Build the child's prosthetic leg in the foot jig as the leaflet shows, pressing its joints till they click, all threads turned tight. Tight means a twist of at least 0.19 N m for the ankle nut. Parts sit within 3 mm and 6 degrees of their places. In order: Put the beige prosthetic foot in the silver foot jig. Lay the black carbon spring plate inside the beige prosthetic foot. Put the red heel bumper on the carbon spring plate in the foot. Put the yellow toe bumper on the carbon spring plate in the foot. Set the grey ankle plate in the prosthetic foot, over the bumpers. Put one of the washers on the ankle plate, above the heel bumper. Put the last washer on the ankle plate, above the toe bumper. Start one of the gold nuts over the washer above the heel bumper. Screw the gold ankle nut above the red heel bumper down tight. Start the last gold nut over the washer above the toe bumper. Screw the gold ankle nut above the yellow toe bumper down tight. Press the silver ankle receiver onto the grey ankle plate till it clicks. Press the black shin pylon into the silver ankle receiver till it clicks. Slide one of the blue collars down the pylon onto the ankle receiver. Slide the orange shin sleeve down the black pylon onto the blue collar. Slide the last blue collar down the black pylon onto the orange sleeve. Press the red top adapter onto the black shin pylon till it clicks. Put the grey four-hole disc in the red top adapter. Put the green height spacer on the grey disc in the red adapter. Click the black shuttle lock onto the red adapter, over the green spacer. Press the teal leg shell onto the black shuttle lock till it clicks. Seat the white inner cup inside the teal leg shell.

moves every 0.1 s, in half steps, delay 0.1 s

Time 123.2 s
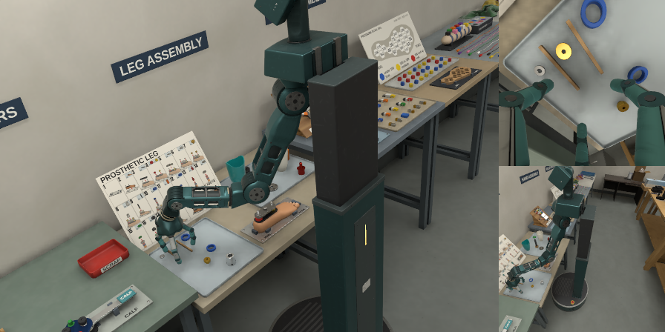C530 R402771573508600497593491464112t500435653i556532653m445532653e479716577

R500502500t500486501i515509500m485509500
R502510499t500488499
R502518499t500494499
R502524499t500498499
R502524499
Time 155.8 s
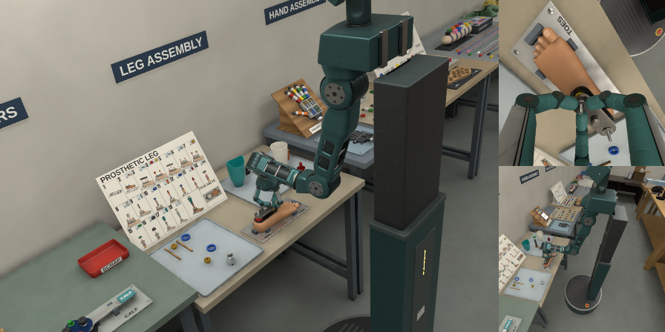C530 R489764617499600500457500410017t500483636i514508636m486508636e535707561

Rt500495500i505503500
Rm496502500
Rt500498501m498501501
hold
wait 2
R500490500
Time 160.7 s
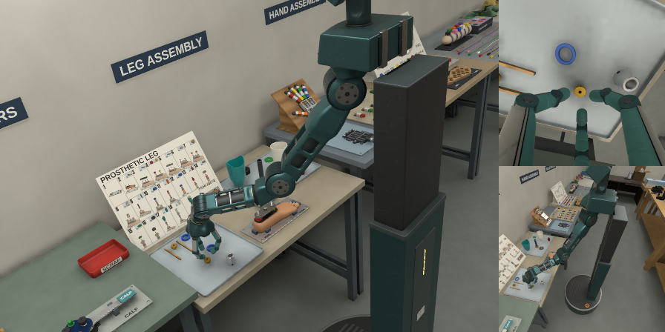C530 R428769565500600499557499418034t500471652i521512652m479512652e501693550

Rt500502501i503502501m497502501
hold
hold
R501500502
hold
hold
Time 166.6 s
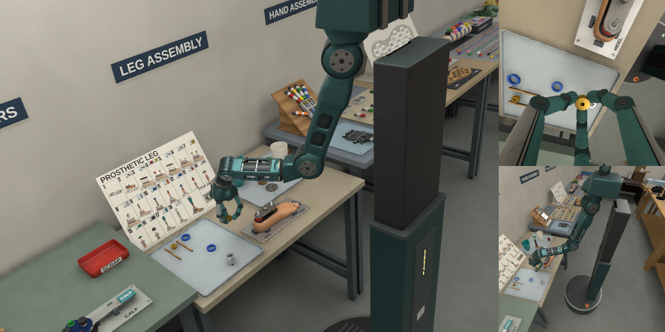C530 R451748583500600500557500418019t500484652i516509652m484509652e525683554

R534504525
R555508543500498500500
R574510557
R578510559
R571510554
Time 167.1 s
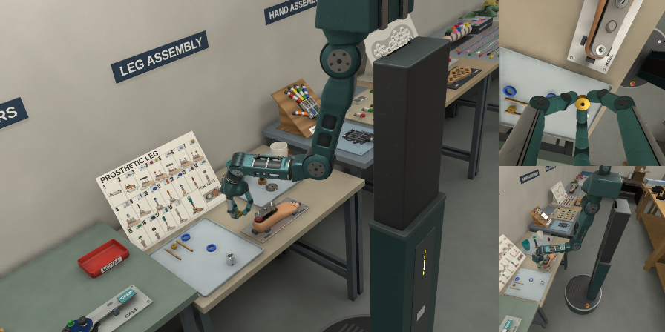C530 R464750594500600500558500418019t500484652i516509652m484509652e537686555

R552506538
R530504523
R513502510
R504500505502500499500
R500500500
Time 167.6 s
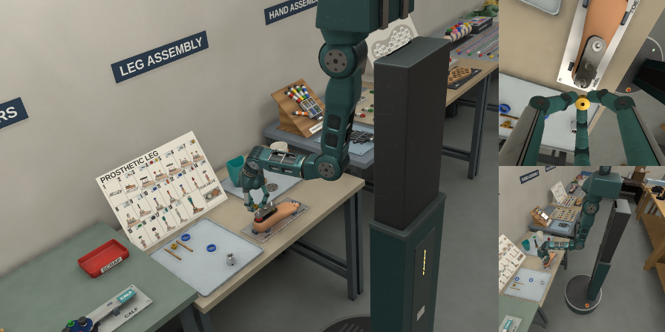C530 R474751601500600500558500418019t500484652i516509652m484509652e541687554

hold
hold
hold
hold
R506506511
R510514523
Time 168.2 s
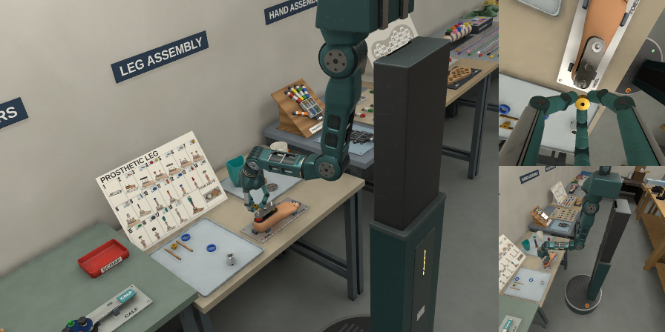C530 R474751602500600500558500418019t500484652i516509652m484509652e541687554

R509518518498500501500
R504518509
R502516503
R498514501t500510496i486492492
R500508500
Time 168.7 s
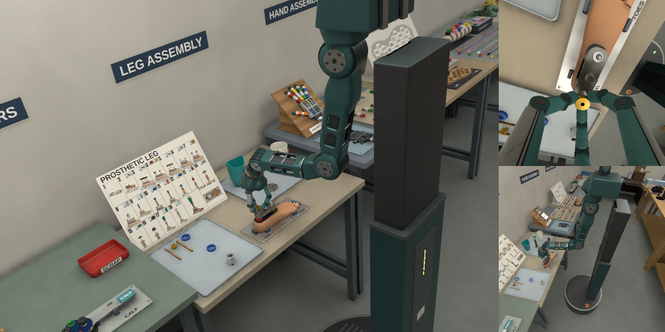C530 R476756605500600499558500418019t500484652i516509652m484509652e541686556

hold
hold
R500506500
R500508500502506499500m513492493
R500506500502536499500
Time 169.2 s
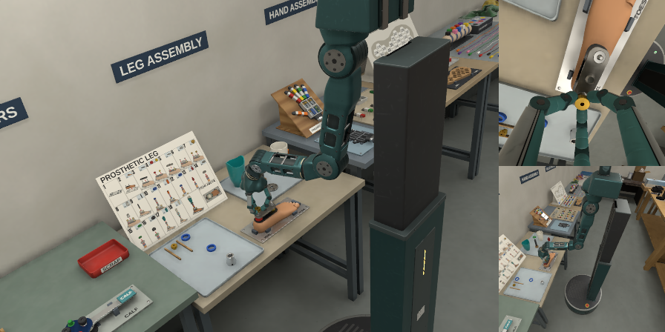C530 R476758605500600500557500418019t500483653i516509652m484509652e540686556

R500502500500570500500i488492493m512492493
R502502499500592500500
R502502499500606500500
R502502499500614500500
R502500499500616500500
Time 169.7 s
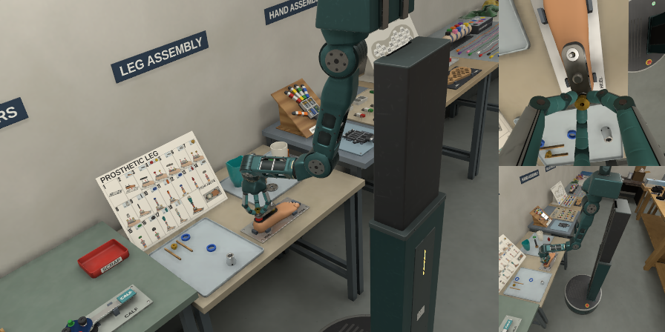C530 R476758605499600500484500401019t500483653i516509652m484509652e529684560

R502500499499616498500
R500502500499616498500
R499500498499616498500
R500500497500616500500
R500500497498616501500
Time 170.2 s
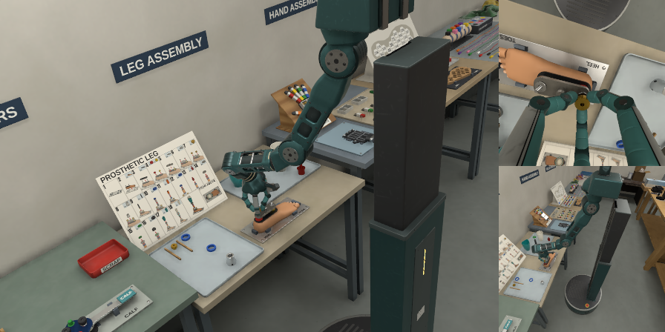C530 R476758604500600500405500470019t500483653i515509652m484509652e512674571

R499500498498616501500
R499500498499616498500
R499500498499614498500i489493494m512492494
R499500498498614501500
R497500500498616501500
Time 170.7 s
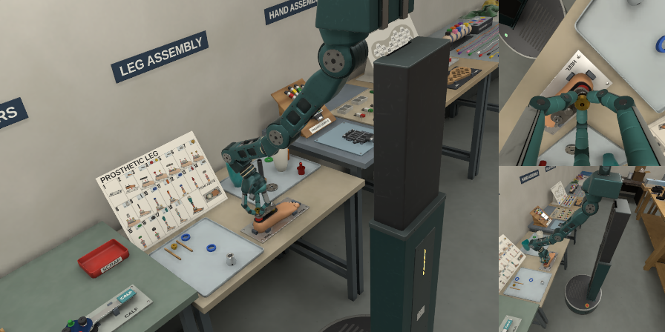C530 R476758604501600500429500571019t500483653i516509652m484509652e510669581

R497500500498616501500
R498500501500616500500m512491494
R500502500500616500500i488493494m512491494
R500502500501616502500m512492494
R500500500501616502500m512491494
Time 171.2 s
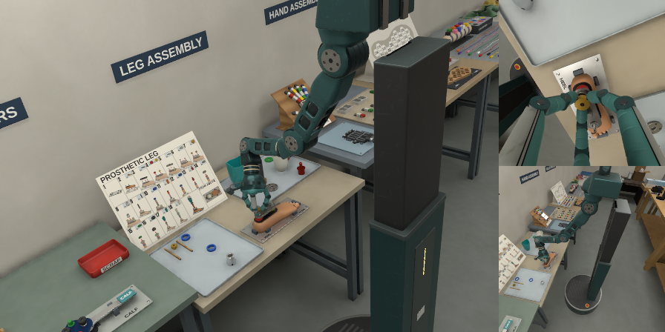C530 R475758604501600500531500595019t500484653i516509652m484509652e526679575

R500500500500616500500m512491494
R500500500500594500500t500505498i493496497m507495497
R500500500501548502500t500501500i499499500m501500500
Rt500499500i501500500m499500500
Rt500499500m499501500
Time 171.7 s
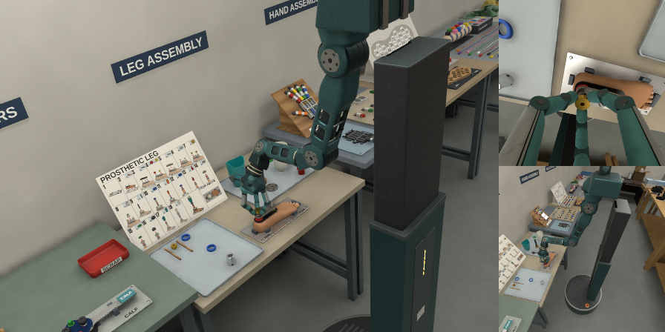C530 R475758604500600500589500547021t500483653i517510653m483510653e535684566

Rt500498499i501501499m498501499
Rt500497499i502501499m498501499
Rt500494500i505503500m495503500
Rt500495500i504502500m497502500
Ri502501500m499501500
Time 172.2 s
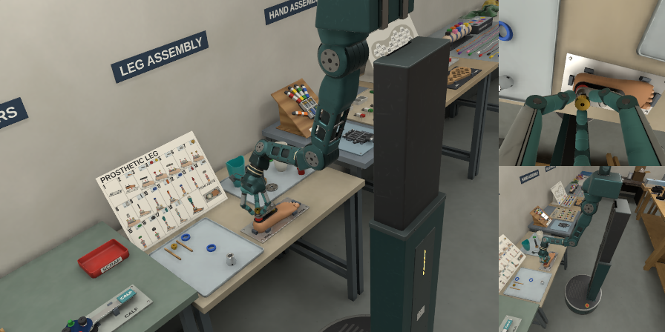C530 R475758604500600500588500547030t500477653i520512652m479512652e535684566

hold
R500500500500478500500
R500498500500432500500
R501498502500398500500
R501498502500386500500
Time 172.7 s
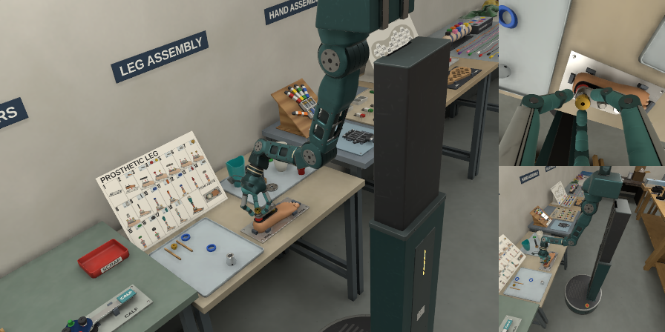C530 R476758604500600501568500574033t500476652i521512652m479512652e529681572

R500496500499384498500
R500496500499384498500
R500496500500384500500
R499496498500384500500
R499498498502384499500
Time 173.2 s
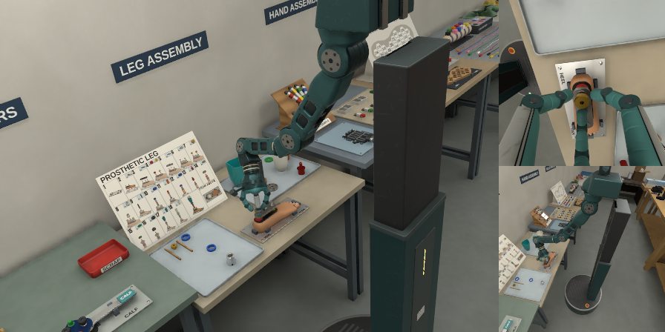C530 R476757605499600500465499594033t500476652i521512652m479512652e514671581

R498498501502386499500
R498498501499384498500
R499500498499384498500
R500500497500386500500
R502500499500386500500
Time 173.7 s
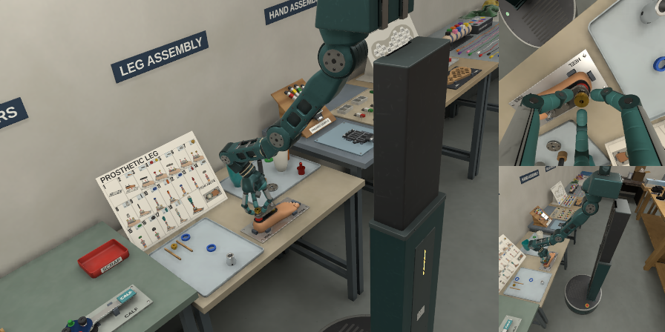C530 R476757605500600499401500511033t500476652i521512652m479512652e510672574

R502500499503384500500
R502502499503384500500
R502502499500384500500
R500502500500384500500
R502504499500384500500
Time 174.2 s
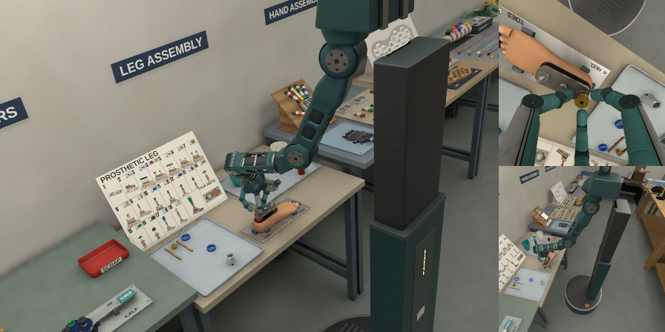C530 R476757605500600499445499417033t500476652i521512652m479512652e525682561

R502504499501384502500
R502502499501390502500t500505500i497498500m504498500
R502502499501398502500t500511500i492495500m509495500
R500502500498410501500t500512500i491495501m510494500
R500502503501444502500t500500499i491495501m509495500
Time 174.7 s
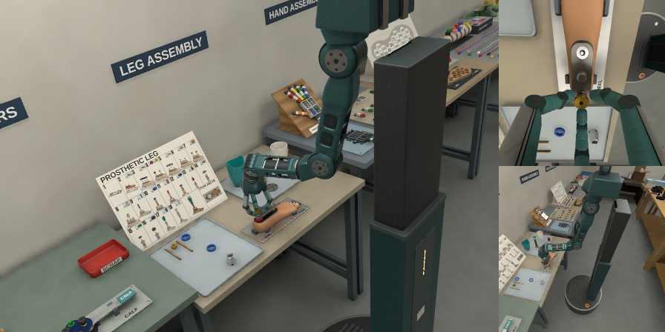C530 R476758604500600500543500410022t500481653i517510652m483510653e539686556

R501502502501480502500t500503497i498499498m503498497
Rt500506496i493496494m509495494
Rt500511495i490494491m512493491
Rt500509496i490494493m511493493
Rt500505498i494496497m507496496
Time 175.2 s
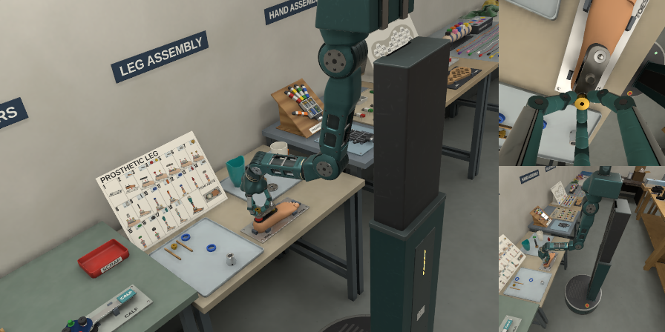C530 R476758605500600500558500418019t500483652i516509651m484509652e541686555

R502498499
hold
hold
R502500499499536498500
R503500498499574498500
R502500499500594500500t500506498m508495496
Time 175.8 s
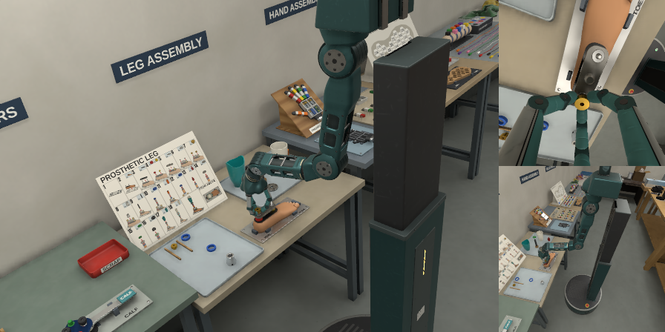C530 R476758605500600500541500409020t500482652i516509652m484509652e538686556

R500500500500606500500t500507497i492495496m510494495
R500500500500612500500t500508497i490495495m511494494
R500500500500616500500m512493494
R500500500499616498500
R500498500499616498500i490495495
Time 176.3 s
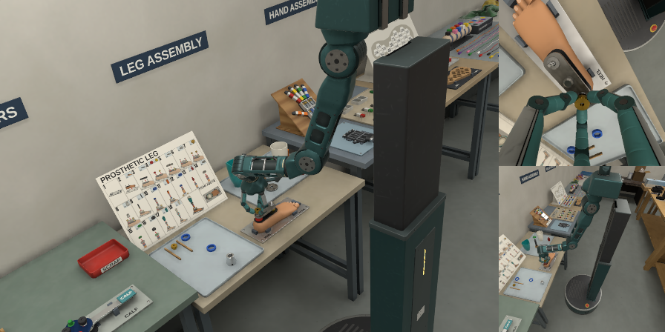C530 R476758605499600500443500418019t500483652i516509651m484509652e521680563

R500498500499616498500
R500498500500616500500
R500498500500616500500
R500498500498616501500
R500498500498616501500
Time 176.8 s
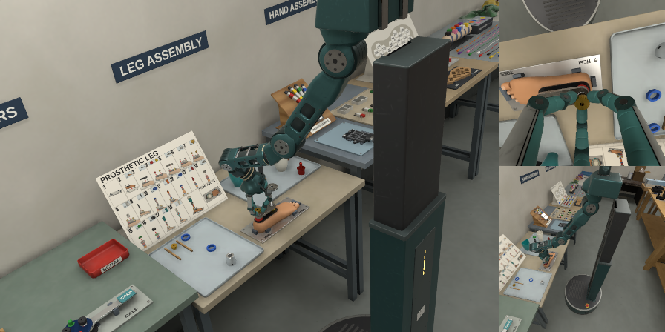C530 R476758604500600500401500513019t500483652i516509652m484509652e508670576

R501498502500614500500
R501500502500614500500
R501500502500616500500
R501498502498616501500
R501500502500616503500
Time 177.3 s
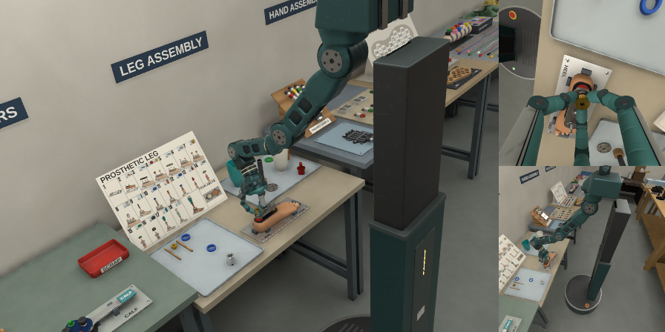C530 R476758604501600500466500594019t500483652i516509652m484509652e516672581

R501500502501616502500
R503500500501618502500
R503500500501618502500
R503500500503616500500
R501498502503594500500t500504498i494497497m506497497
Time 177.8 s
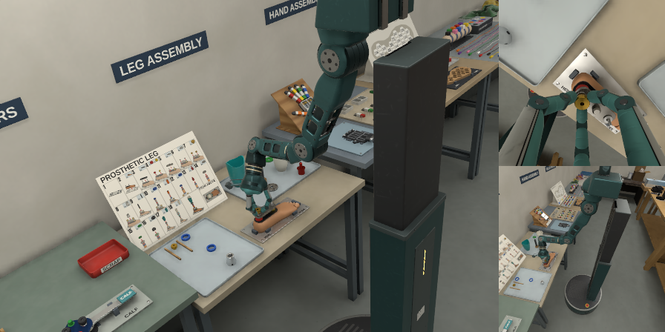C530 R476758604501600499569500573019t500482652i516509652m485509652e532682570

R500498500501548502500t500501500i499500500m501500500
R501500502501514502500t500499500i501500500m499500500
R501500502t500498500i501501500m499501500
Rt500498500i502501500m498501500
Rt500498500i502501500m498501500
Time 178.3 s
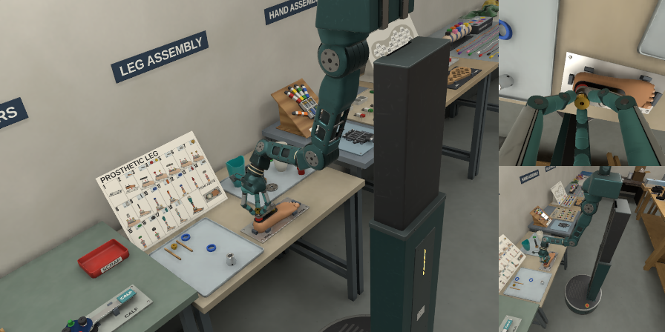C530 R476758604500600499588500547024t500480653i518510652m483510652e535684566

Rt500497500i502501500m497502500
Rt500497500
Rt500497500i502501500m498501500
hold
R500500500502478499500
R500498500502432499500
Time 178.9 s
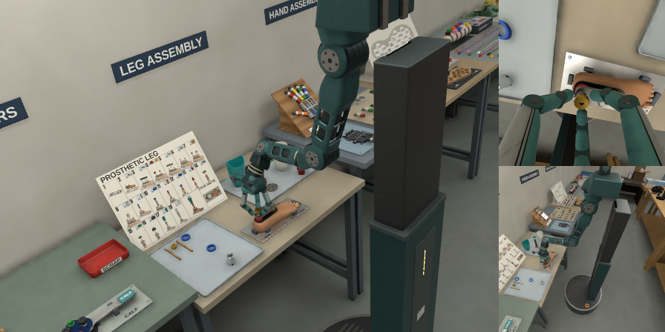C530 R476758604500600500587500549031t500476653i521512652m480512652e534684567

R500498500500396500500m499500500
R498498501498386501500
R498496501499384498500
R500496500499384498500
R499496498499384498500
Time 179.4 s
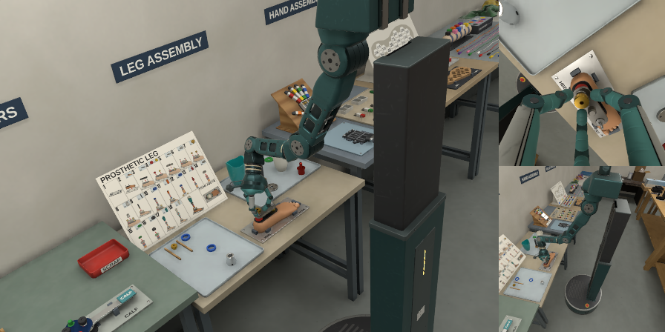C530 R476758605500600501508499600032t500476653i521512652m479512652e520675579

R499496498500384500500
R499498498500384500500
R499498498500386500500
R497498500500386500500
R500500500500384500500
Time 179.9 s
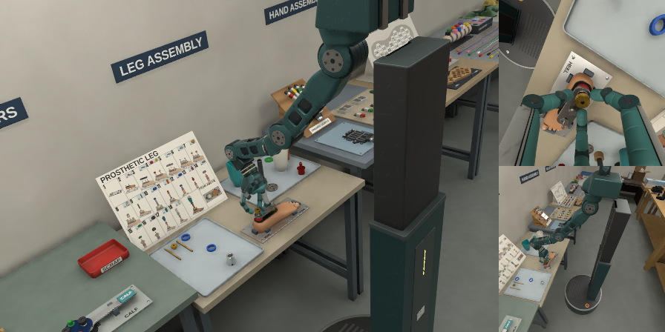C530 R476757605499600500415499553032t500476653i521512652m479512652e509670578

R502500499502384499500
R502500499502384499500
R499500498502384499500
R500502500500384500500
R502502499500384500500
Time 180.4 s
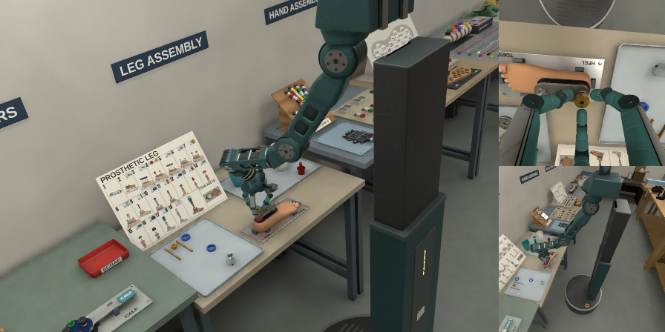C530 R476757604500600500415500448032t500476653i521512652m479512652e518678566

R502502499500386500500
R502502499501386502500
R502504499501384502500
R502504499500388500500t500506500i496498500m504498500
R501502502500398500500t500511500i491495500m509495500
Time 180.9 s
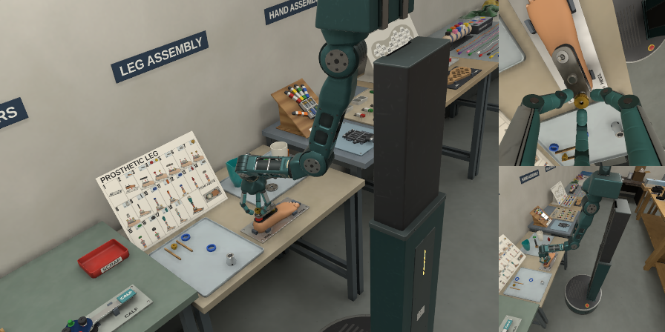C530 R476758604501600499507499400032t500476653i521512652m479512652e535685557

R501502502501410502500t500512500i490494500m510494500
R500502500501442502500t500502499i500500499m501499499
Rt500504496i497498496m504497496
R502502499t500507495i491495494m510495493
R500500500498500501500t500509495i490494495m511494494
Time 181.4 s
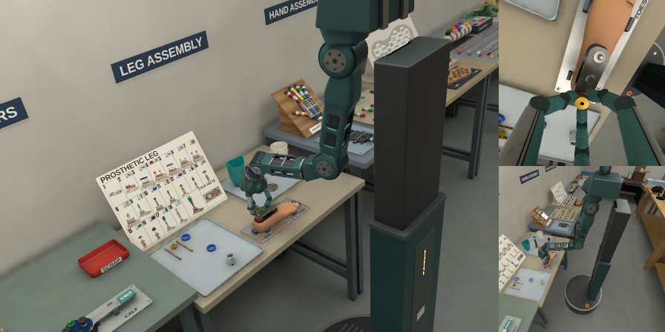C530 R476758605500600501558500419021t500482652i516509651m484510652e540686555

hold
hold
Rt500505498i495497498m506496497
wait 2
R500500497
hold
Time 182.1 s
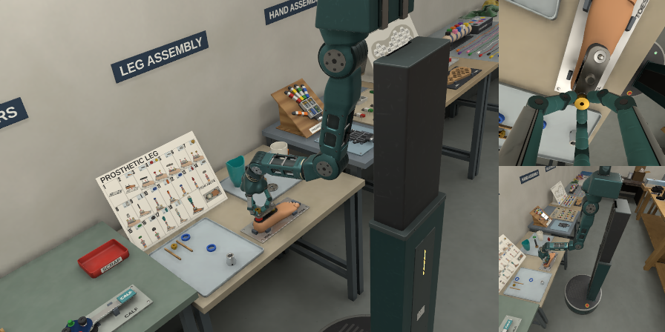C530 R476758605500600500558500419020t500482652i516509651m484509652e541686555

hold
R500500497500538500500t500507497i493496496m507496496
R500500497499576498500t500506497i494497497m506496497
R499500498500594500500t500507497i493496496m508495496
R500500500500606500500t500508496i492495496m509495495
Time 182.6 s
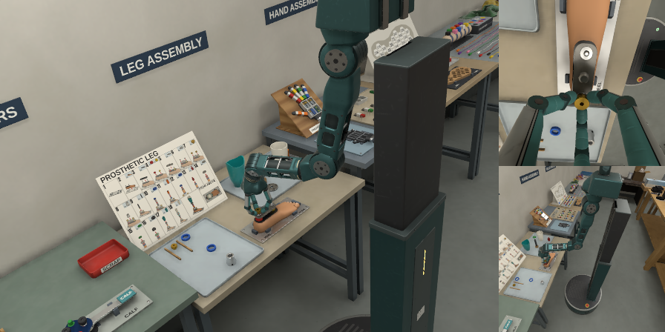C530 R476758604500600500516500401020t500482652i516509651m484509651e536686557

R500500500500614500500i491495495m510494495
R499498498500616497500i491495496
R500498497499616498500
R500500500499616498500
R500498500499616498500
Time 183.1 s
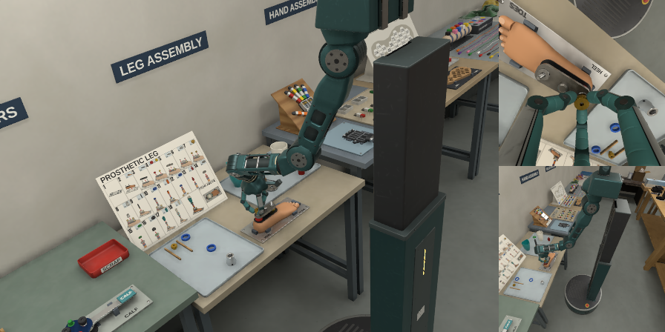C530 R476758604499600500420499440019t500482652i515509651m484509651e518678566

R502498499499616498500
R502498499500616500500
R500498500500616500500
R500498500499614498500
R500498500499616498500
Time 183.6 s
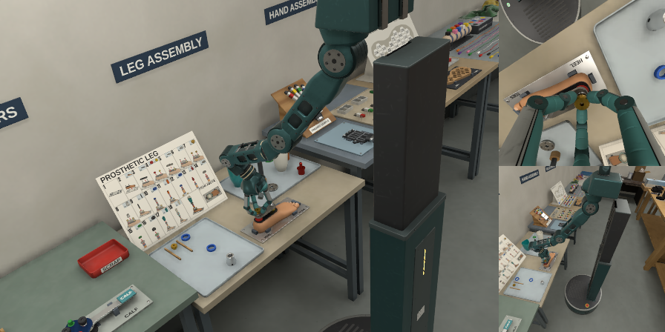C530 R476758604500600500410500544019t500482652i515509651m484509651e508669579

R500500500500616500500
R500500500501616502500
R502498499498616501500
R502498499498616501500
R500500500501614502500
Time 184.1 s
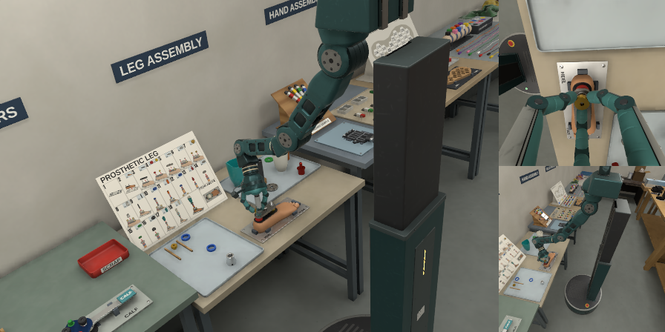C530 R476758604501600500499500600019t500482652i516509651m484509651e519674580

R500500500501616502500
R502500499501616502500
R502498499501616502500
R502498499501594502500t500504498i495497497m505496497
R500498500501548502500t500501500i499500500m501500500
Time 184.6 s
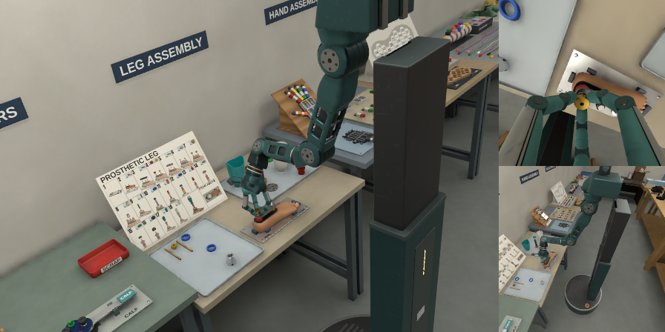C530 R476758604500600499585500552020t500482652i516509651m484509651e534684567

R500500500501514502500t500499500i501500500m499500500
Rt500498500i501501500m499501500
R500500500t500498500i501501500m498501500
Rt500497500i502501500m497502500
Rm498501500
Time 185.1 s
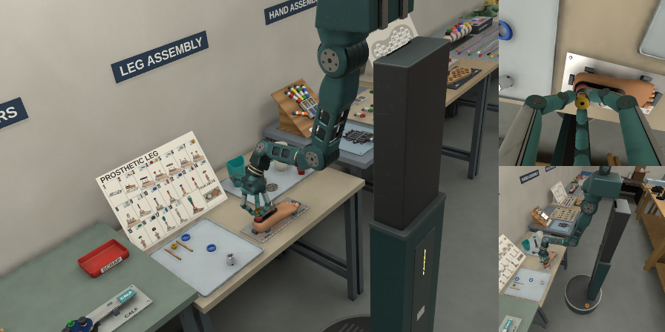C530 R476758604500600500588500547026t500479652i518511652m482511652e535684566

hold
Rt500498500m499501500
Ri501501500
R500500500500478500500
R503498500502432499500m499501501
R501498502502396499500i501501501
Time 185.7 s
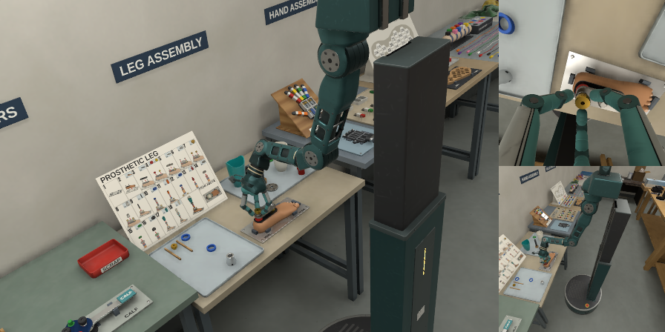C530 R476758604500600501575500566030t500476652i520512652m480512652e533683569

R498498501499384498500
R498496501499384498500t500499500
R498496501499384498500
R500496500499386498500
R499496498500386500500
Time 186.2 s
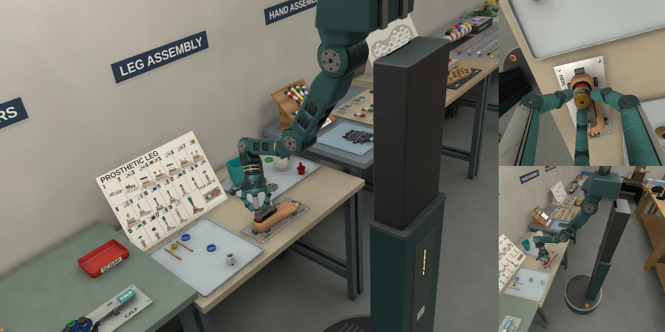C530 R476757605500600501475499597033t500475652i521512653m479512653e516673581

R499498498500384500500
R499498498499384498500
R499498498499384498500
R499500498500384500500
R500502500500384500500
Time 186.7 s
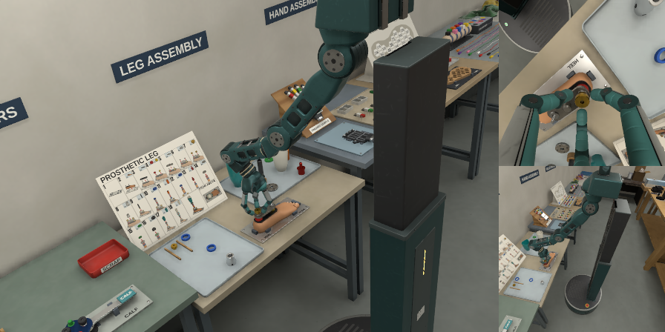C530 R476757604500600500402500522033t500475652i521512653m479512653e509671576

R500500500500384500500
R502500499502384499500
R502500499503386500500
R502502499501386502500
R502502499500384500500
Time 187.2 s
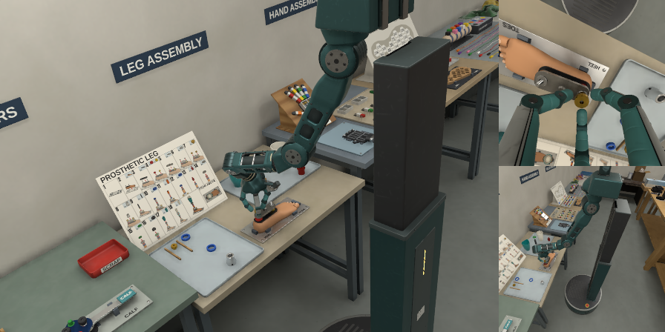C530 R476757604500600500436500423033t500475652i521512653m479512653e522681563

R502502499500384500500
R502504499500386500500
R502504499500390500500t500504501i495497500m505497500
R500502500501398502500t500510501i490494500m510494500
R501502502500408503500t500512500i489494499m511494499
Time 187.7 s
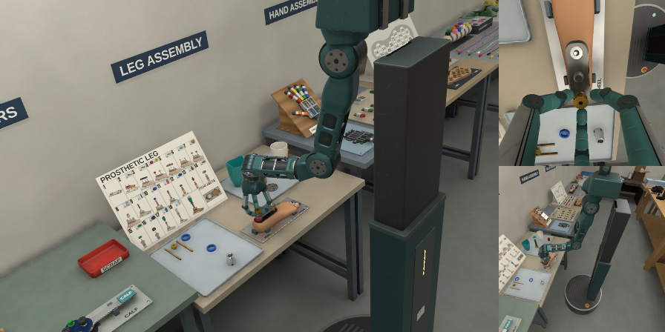C530 R476758604501600500535499406024t500479653i517510653m483510653e538686556

R501502502501444502500t500501499i498499499m502499499
R501502502501480502500t500503496i495497495m505497495
Rt500507495i490494493m511494493
R500500500t500507496i491495494m510494494
R500498500500504500500i492495496
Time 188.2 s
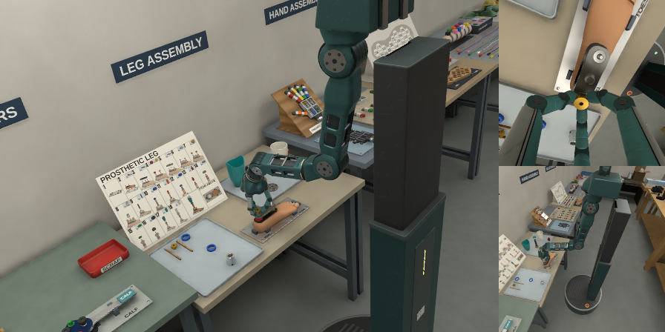C530 R476758604500600500558500419020t500481652i515509652m484509652e541687555

R500498500500536500500
R500498497499572498500
R500500497499594498500t500507497
R497500500500606500500i491495495m510494495
R497498500500614500500t500508497i490494495
